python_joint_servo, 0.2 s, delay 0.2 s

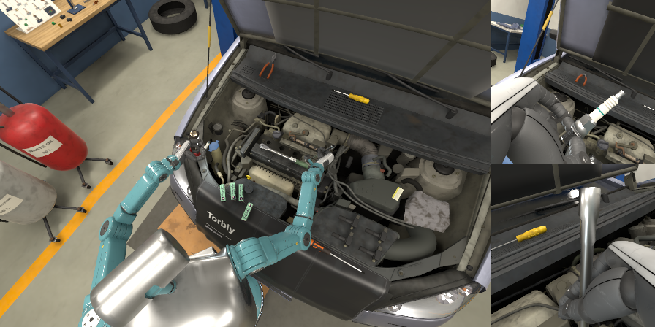R joints 6 42 36 74 -4 -32 106, 437 -794 944, 84 -29 -45, -26 -96 13, 0, tips 12 40 126, 18 48 125, 6 45 61. L joints 82 -3 -60 76 58 -44 76, 535 -234 1168, -20 -86 -46, -96 26 -6, 2, tips 18 -34 106, 19 -57 108, 7 -45 63. Torso joints 302. Base. Camera -35 -241 2006, 46 -13 -88, -38 -92 -7
right.servo_j([0.097, 0.729, 0.632, 1.298, -0.066, -0.557, 1.854])
right.gripper.move(0.000)
right.move_thumb(0.012, 0.040, 0.126)
right.move_index(0.018, 0.048, 0.125)
right.move_middle(0.006, 0.045, 0.061)
left.servo_j([1.433, -0.051, -1.051, 1.318, 1.018, -0.766, 1.335])
left.gripper.move(0.002)
left.move_thumb(0.018, -0.034, 0.106)
left.move_index(0.019, -0.057, 0.108)
left.move_middle(0.007, -0.045, 0.063)
torso.move(0.302)
base.move(0.000, 0.000, 0.000)

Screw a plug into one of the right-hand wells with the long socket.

right.servo_j([0.008, 0.620, 0.701, 1.460, -0.149, -0.529, 1.859])
right.move_thumb(0.012, 0.055, 0.121)
right.move_index(0.019, 0.038, 0.121)
right.move_middle(0.006, 0.045, 0.063)
left.servo_j([1.433, -0.048, -1.051, 1.325, 1.014, -0.768, 1.340])
left.gripper.move(0.000)
left.move_thumb(0.019, -0.040, 0.103)
left.move_index(0.020, -0.052, 0.105)
